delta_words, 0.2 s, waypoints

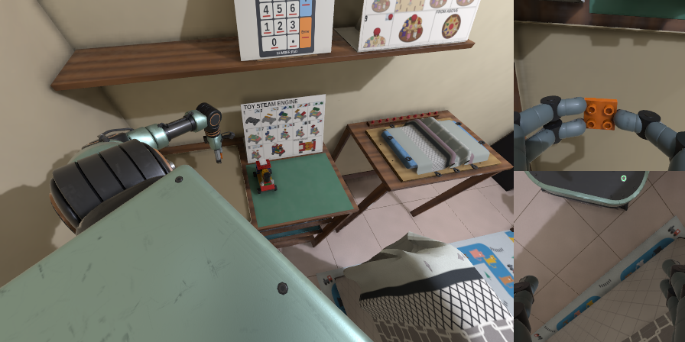R 275 997 -264, 0 100 0, 48 0 87, 126, tips 0 -75 146, 12 74 147, -12 74 147. L -173 684 544, -1 100 0, 20 0 -98, 25, tips 0 22 129, 12 -20 131, -12 -20 131. Base. Head 44 56. Camera 1625, 0 83 56, 100 0 0

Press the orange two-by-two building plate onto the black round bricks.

R right 1 tipaway 0t500500500i500500500m500500500 L right 115 up 10 near 44 tipright 1 close 14t500493496i500507497m500506498 B500500500 E499500
